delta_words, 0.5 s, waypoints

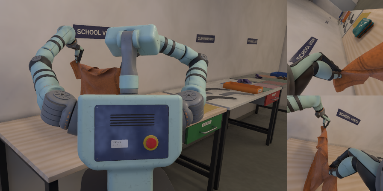R -94 157 1133, -39 92 -2, -19 -5 98, 0, tips 10 29 105, 17 39 104, 5 41 106. L -368 156 1404, -15 95 28, -40 20 -90, 0, tips 12 -31 106, 18 -40 105, 5 -41 106. Base. Camera 1336, 1 24 97, 100 -5 0

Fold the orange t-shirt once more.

R right 34 down 52 away 34 tipaway 1 tipright 2t505521492i499490495m500493497 L right 34 down 52 away 35 tipaway 0t503479492i498511495m499508496
